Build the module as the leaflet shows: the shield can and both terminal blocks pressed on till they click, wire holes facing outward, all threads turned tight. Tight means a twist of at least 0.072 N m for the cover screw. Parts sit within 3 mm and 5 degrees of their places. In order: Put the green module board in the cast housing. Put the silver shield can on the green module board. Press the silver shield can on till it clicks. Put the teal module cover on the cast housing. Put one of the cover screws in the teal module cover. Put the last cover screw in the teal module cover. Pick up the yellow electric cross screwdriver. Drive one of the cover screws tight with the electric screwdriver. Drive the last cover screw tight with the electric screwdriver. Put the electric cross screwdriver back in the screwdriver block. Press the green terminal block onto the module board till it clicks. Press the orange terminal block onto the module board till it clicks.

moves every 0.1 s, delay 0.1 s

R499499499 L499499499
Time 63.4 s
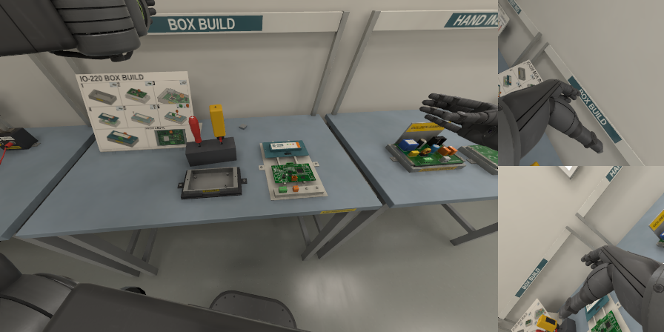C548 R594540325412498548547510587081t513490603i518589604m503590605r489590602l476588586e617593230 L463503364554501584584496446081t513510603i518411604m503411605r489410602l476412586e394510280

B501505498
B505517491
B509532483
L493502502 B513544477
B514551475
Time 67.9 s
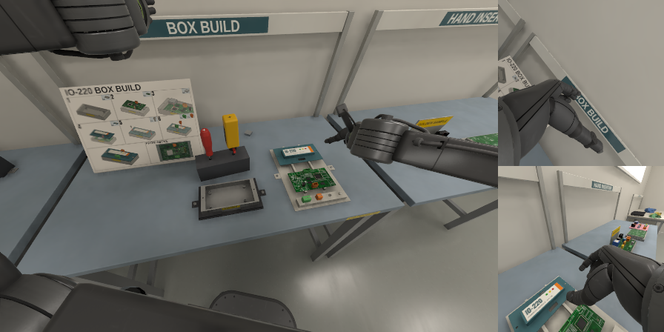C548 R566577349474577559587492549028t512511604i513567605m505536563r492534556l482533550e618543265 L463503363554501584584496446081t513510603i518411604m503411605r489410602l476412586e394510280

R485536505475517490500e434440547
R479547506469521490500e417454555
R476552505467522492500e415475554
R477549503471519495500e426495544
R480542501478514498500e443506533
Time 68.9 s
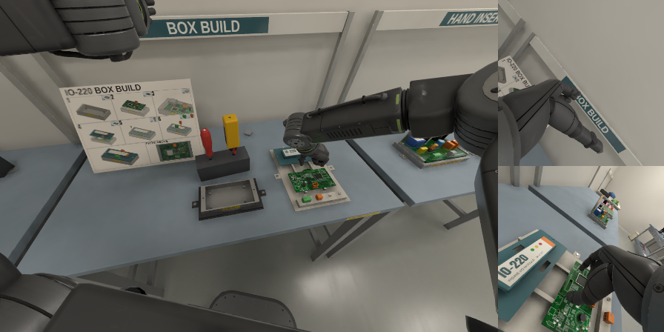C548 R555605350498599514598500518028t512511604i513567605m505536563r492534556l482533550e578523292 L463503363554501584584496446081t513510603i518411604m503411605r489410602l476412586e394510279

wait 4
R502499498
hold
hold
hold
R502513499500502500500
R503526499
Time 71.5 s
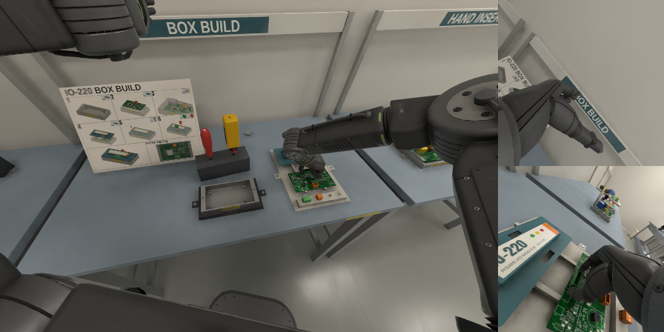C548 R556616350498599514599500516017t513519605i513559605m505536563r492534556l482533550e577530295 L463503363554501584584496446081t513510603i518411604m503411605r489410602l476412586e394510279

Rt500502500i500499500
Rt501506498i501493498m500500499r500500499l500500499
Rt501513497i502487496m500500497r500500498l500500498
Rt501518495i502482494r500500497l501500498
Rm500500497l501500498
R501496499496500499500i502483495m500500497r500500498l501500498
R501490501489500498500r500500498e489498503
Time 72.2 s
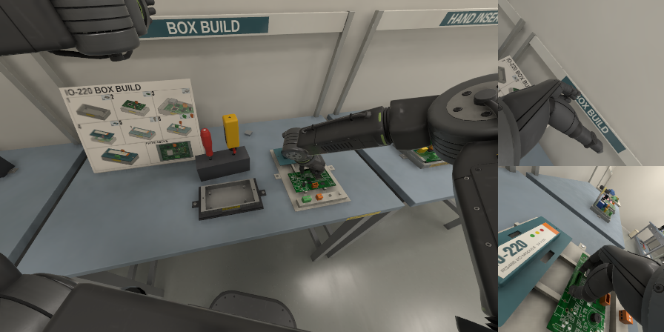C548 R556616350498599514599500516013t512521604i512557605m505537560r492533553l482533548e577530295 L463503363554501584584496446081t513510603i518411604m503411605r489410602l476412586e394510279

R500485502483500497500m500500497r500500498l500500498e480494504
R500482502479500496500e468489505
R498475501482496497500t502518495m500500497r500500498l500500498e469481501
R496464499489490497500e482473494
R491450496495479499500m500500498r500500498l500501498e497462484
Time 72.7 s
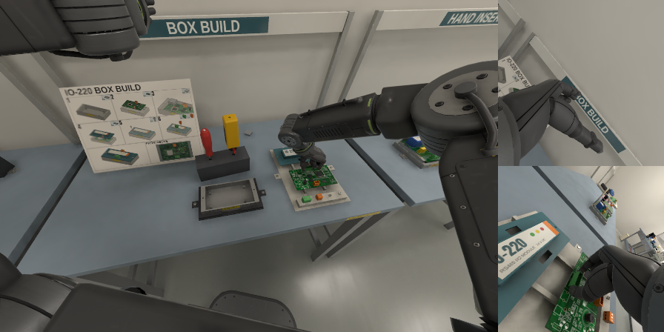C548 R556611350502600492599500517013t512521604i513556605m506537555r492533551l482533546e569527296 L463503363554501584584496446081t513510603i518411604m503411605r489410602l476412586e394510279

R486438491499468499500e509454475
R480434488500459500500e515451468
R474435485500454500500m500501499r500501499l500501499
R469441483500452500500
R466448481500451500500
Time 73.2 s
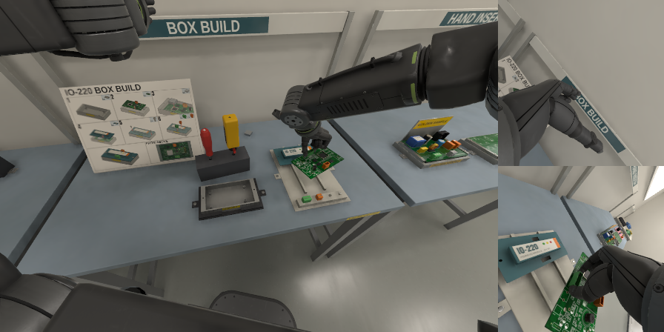C548 R550588348507599491582500557013t513521604i513557605m506537553r492533548l482534544e572509286 L463503363554501584584496446081t513510603i518411604m503411605r489410602l476412586e394510279

R463456479500451500500e521478472
R460463478500450500500r500501499e520484476
R457471477500450500500e518490482
R455478476500451500500e517497488
R454486475500451501500e516503494
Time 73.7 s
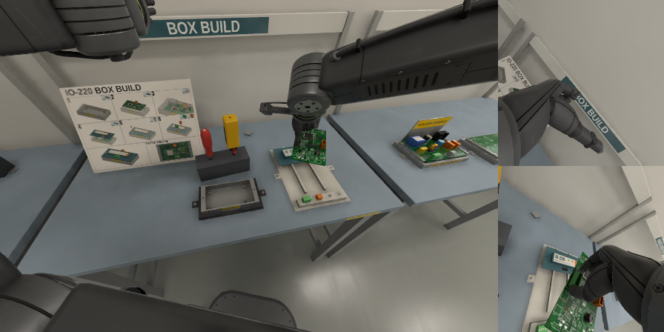C548 R535570341512599497526499597014t513521604i513557605m506538553r492535547l482535543e580499275 L463503363554501584584496446081t513510603i518411604m503411605r489410602l476412586e394510280

R453493475500451501500r499501500e514509500
R453501474499451501500e511513507
R453509475499451501500e508518513
R454517475499450501500e505523519
R455524476500450501500e502529524
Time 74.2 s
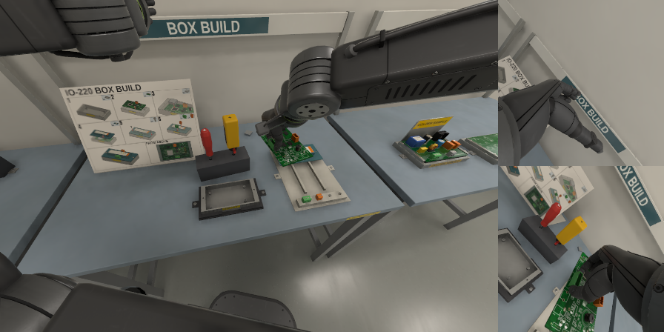C548 R515567331512599506458500591014t513521604i513557605m506538553r491536547l482535543e584502274 L463503364554501584584496446081t513510603i518411604m503411605r489410602l476412586e394510280

R458532478500451501500e500535529
R461540479499451502500e497543533
R464548481499451502500
R468556483499451502500
R473561485500455501500
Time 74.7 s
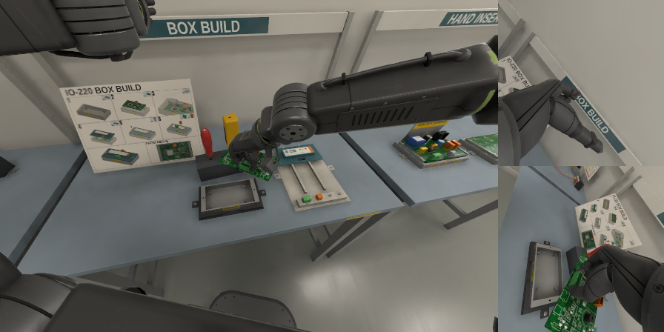C548 R498580323506599511409500542014t513521604i513557605m506538553r491536547l482535543e584515286 L463503363554501584584496446081t513510603i518411604m503411605r489410602l476412586e395510280

R479561488500460501500
R485555491500468501500e488560521
R491545493500476501500e492547513
R495532495500485501500
R498518496 L501499498
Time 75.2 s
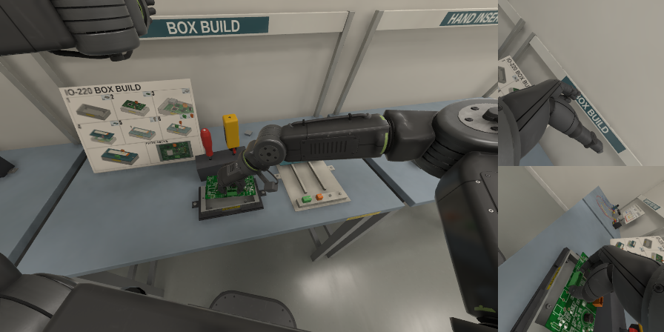C548 R489603319499599512401500490014t513521604i513557605m506538553r491536547l482535543e580540296 L463503363554501584584496446081t513510603i518411604m503411605r489410602l476412586e394510279

R500508498500497500500
hold
hold
hold
R500505499
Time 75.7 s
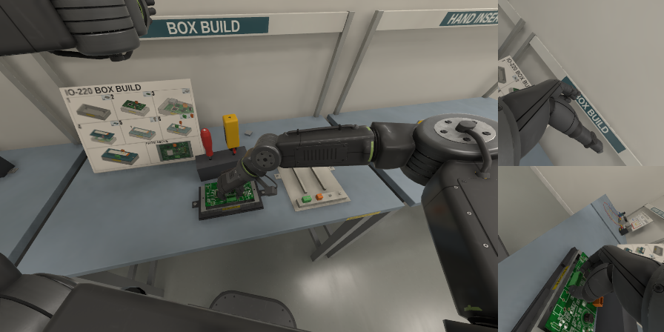C548 R488608319498599512401500483014t513521604i513557605m506538553r491536547l482535543e579544298 L463503363554501584584496446081t513510603i518411604m503411605r489410602l476412586e394510280

R500510499
R500512499
R501511499
R501509499
R501508499
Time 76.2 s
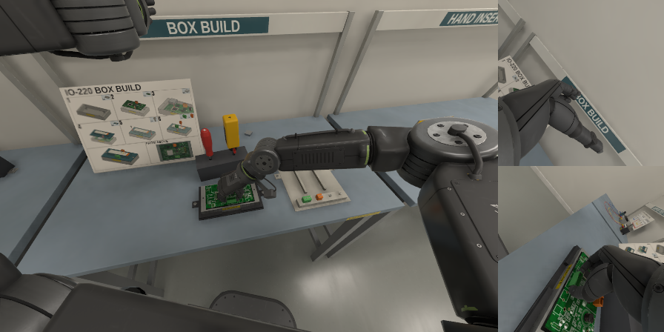C548 R488612319498599512401500483014t513521604i513557605m506538553r491536547l482535543e579547298 L463503363554501584584496446081t513510603i518411604m503411605r489410602l476412586e394510279

R501508499
R501507499
R500505499
hold
hold
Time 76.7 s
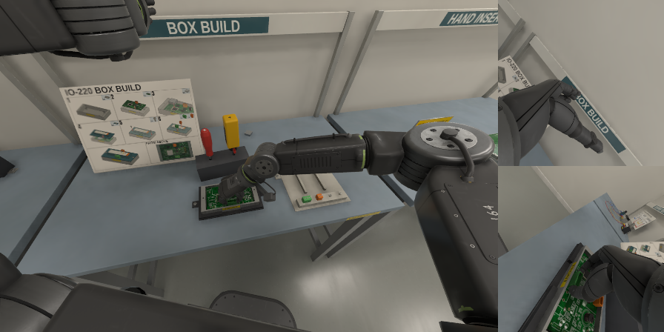C548 R488615319498599512401500483014t513521604i513556605m506538553r491536547l482535543e579549298 L463503363554501584584496446081t513510603i518411604m503411605r489410602l476412586e394510280

R501500498
hold
hold
R501499499500500499500t500509498i501491498
Rt500499500i500499500
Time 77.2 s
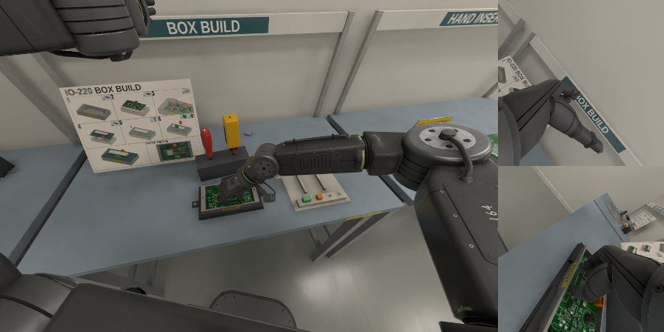C548 R488615319498599512401500483014t513521604i513556605m506538553r491536547l482535543e579549298 L463503363554501584584496446081t513510603i518411604m503411605r489410602l476412586e394510280

Ri500501500
Rt500499500i500501500
Rt500499500i500502500
Rt500498500i500503500
Rt500493500i500507500m500499504r500500501l500500501
Rt500494500m500499506r500498505l500498505
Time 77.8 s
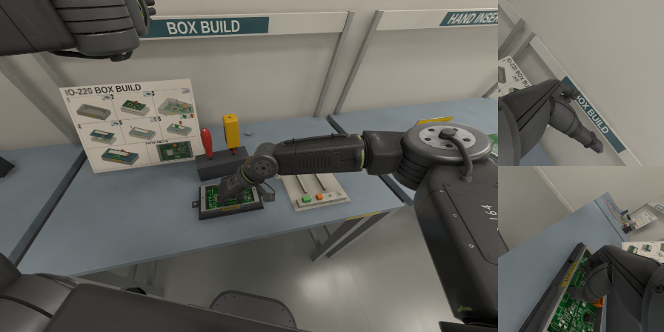C548 R488615319499599512401501483018t512518605i512560605m506538553r491536547l482535543e578549298 L463503363554501584584496446081t513510603i518411604m503411605r489410602l476412586e394510280

Rt500496500m500499506l500499503
Rm500500505r500499503
Rm500500504r500500502l501499502
Rl501499503
R500494499r500499502
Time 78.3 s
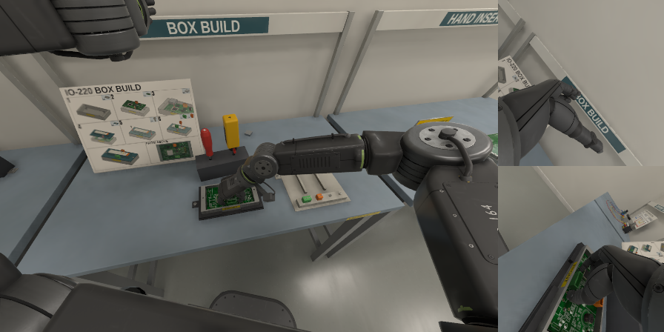C548 R488615319499599512401501483026t512513605i512566605m506536561r491534552l482533547e578549298 L463503363554501584584496446081t513510603i518411604m503411605r489410602l476412586e394510280

R500484499500500501500r500500502
R507476504500501502500l500500501e509489496
R519473514501502502500
R534475528502505502500r500500501
R547477542502507503500
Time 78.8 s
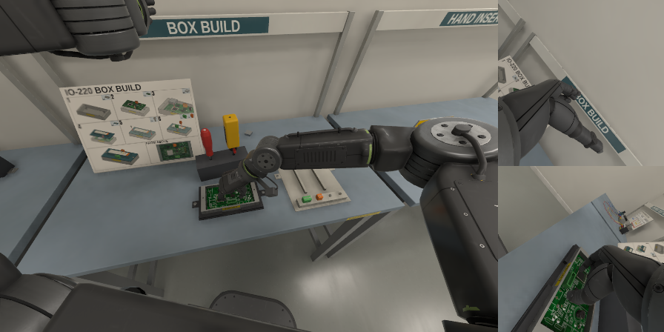C548 R490609320497599512401499484026t512513605i512566605m505536562r491534555l482533550e581546297 L463503363554501584584496446081t513510603i518411604m503411605r489410602l476412586e395510280

R555479552503510504500
R558482559504512505500e530510485
R556484564505514506500e522507488
R551485569506517506500
R540486573508519507500
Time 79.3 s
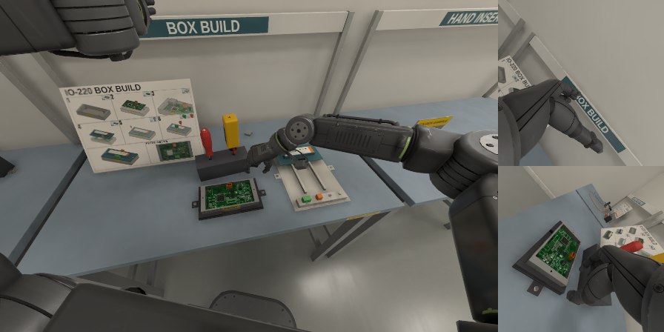C548 R510601341493598517400494497026t512513605i512566605m505536562r491534555l482533550e593548291 L463503363554501584584496446081t513510603i518411604m503411605r489410602l476412586e394510279

R527488577509521507500
R513490576509521506500e473507515
R499492570509519505500
R489494559508515503500
R485496545506511502500
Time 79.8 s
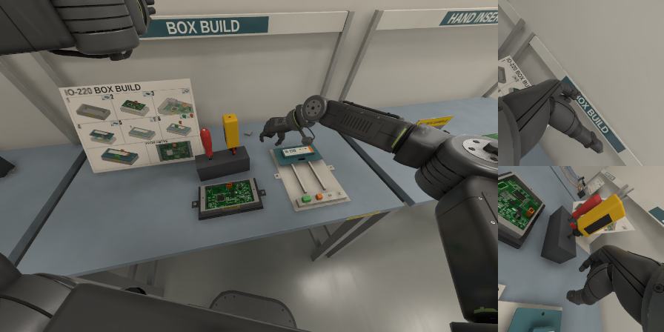C548 R521596372491595529404484523026t512512605i512566605m505536562r491534555l482533550e588551294 L463503363554501584584496446081t513510603i518411604m503411605r489410602l476412586e394510279

R488498530504507501500
R492499516
hold
hold
hold
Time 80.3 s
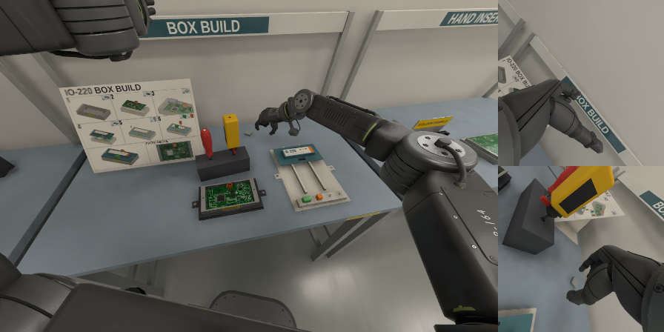C548 R518596385492594534407481531026t512513605i512566605m505536562r491534555l482533550e577553299 L463503363554501584584496446081t513510603i518411604m503411605r489410602l476412586e394510279

hold
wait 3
R500498498
hold
hold
hold
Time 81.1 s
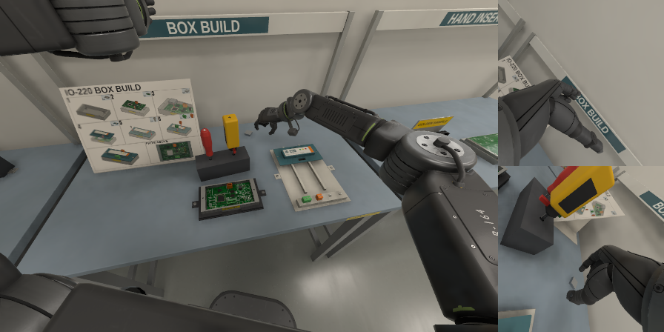C548 R518595385492593535407481531026t512513605i512566605m505536562r491534555l482533550e577553299 L463503363554501584584496446081t513510603i518411604m503411605r489410602l476412586e394510279

hold
R502499499 B500500501
R503500498 B500500502
R505500498500501500500 B501499504
R506499497 B501499505
R509499497501502500500 B501499506
R510499496501502500500 B501499508
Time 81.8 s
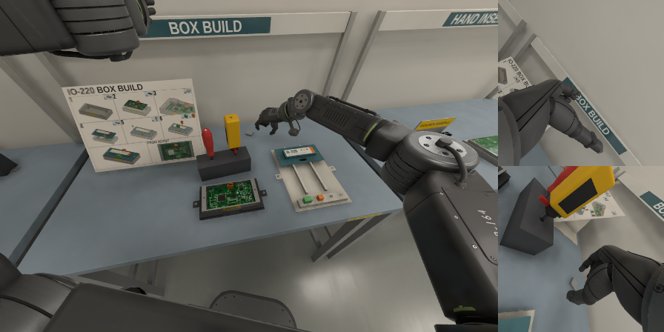C548 R519596385493594535407481532026t512513605i512566605m505536562r491534555l482533550e578553298 L463503363554501584584496446081t513510603i518411604m503411605r489410602l476412586e394510279

R511499495500502500500 B501498510
R513499495500503500500 B501498511
R516499494500503500500 B502498512
R517499494500504500500e515496494 B502498513
R518500494500504500500e515495492 B502497514
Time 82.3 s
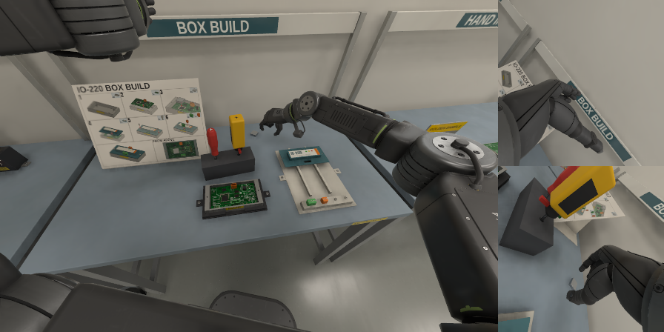C548 R523595384494593535408481535026t512513605i512566605m505536562r491534555l482533550e583552297 L463503363554501584584496446081t513510603i518411604m503411605r489410602l476412586e394510279

R520500493500504500500e516493492 B502497516
R521499491500504500500e517496492 B503497517
R523499491500504500500e518497491 B503497518
R523499491500505500500e519496489 B503497519
R524499490500505500500e519496489 B503497520
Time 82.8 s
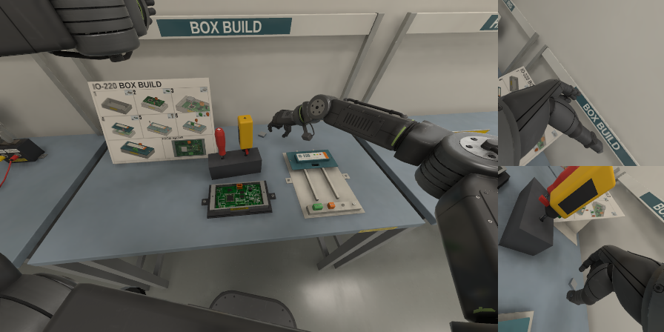C548 R531596381496593536411481540026t512512605i512566605m505536562r491534555l482533550e590550293 L463503363554501584584496446081t513510603i518411604m503411605r489410602l476412586e394510279

R525499489500505500500e519494488 B503497521
R526499488500505500500 B503496522
R527499487500506500500 B503496522
R528499486500506500500 B503496523
R528499486500506500500 B504496524
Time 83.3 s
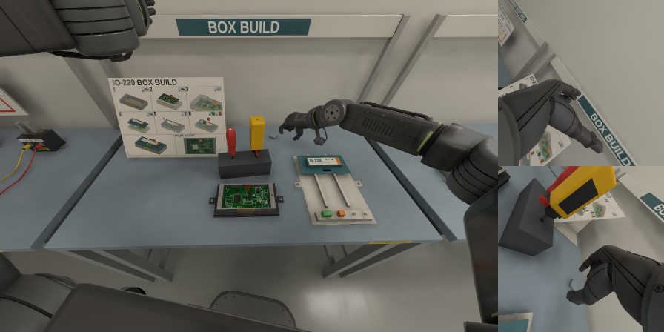C548 R541596377499593536414481547026t512512605i512566605m505536562r491534555l482533550e598548287 L463503363554501584584496446081t513510603i518411604m503411605r489410602l476412586e394510279

R528500485499506500500 B504496524
R528500485499506500500 B504496524
R529500484500507500500e519492481 B503496525
R528499482500507500500e518491481 B503496525
R528499481500507500500e518492480 B504496525
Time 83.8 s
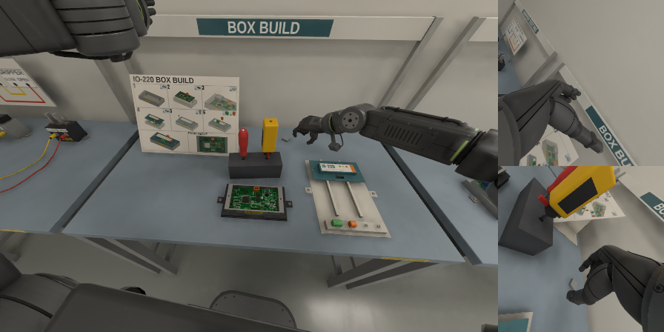C548 R553596371502593536418481554026t512513605i512566605m505536562r491534555l482533550e607545280 L463503363554501584584496446081t513510603i518411604m503411605r489410602l476412586e394510279

R528499481500506500500e518495479 B504496525
R528500482500506500500e517495479 B504496526
R527500481500506500500 B504496525
R526499480500507500500 B504496525
R526499480499507500500 B503496524
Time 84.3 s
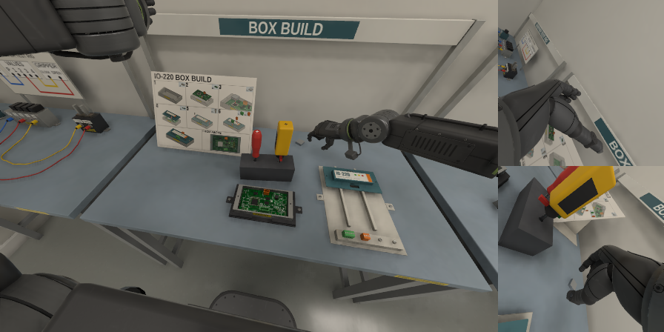C548 R564596364505593536424480562026t512513605i512566605m505536562r491534555l482533550e614542271 L463503363554501584584496446081t513510603i518411604m503411605r489410602l476412586e394510280

R525499480499507500500 B503496524
R524499480500506500500 B503496524
R523500480500506500500 B503496523
R522500481500506500500e511500479 B503496522
R521499480500506500500e510499479 B504496522
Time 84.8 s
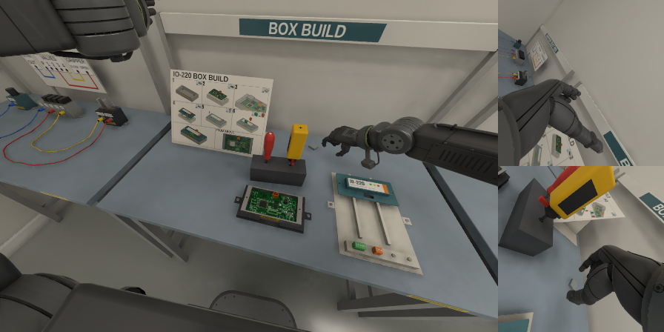C548 R574596356508593535430480569026t512512605i512566605m505536562r491534555l482533550e620542261 L463503363554501584584496446081t513510603i518411604m503411605r489410602l476412586e394510280

R520499481500505500500 B504496521
R519499481500505500500 B503497520
R518500482500505500500 B502497519
R517499482500505500500 B502497518
R515499483499505500500 B503497517
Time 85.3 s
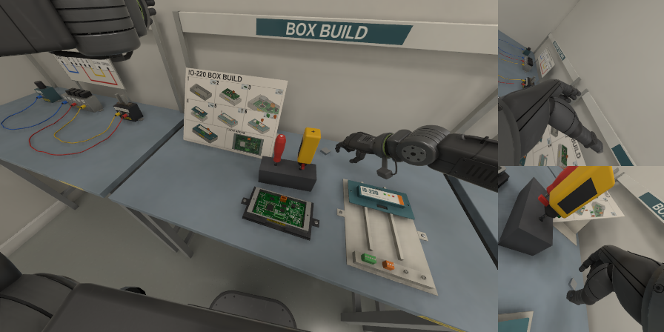C548 R583596348511593535436480574026t512512605i512566605m505536562r491534555l482533550e624542251 L463503364554501584584496446081t513510603i518411604m503411605r489410602l476412586e394510280

R515500484499504500500 B503497516
R513500486499504500500 B502497515
R512500486500503500500 B502498513
R510499486500503500500 B502498512
R509499488500503500500 B501498511
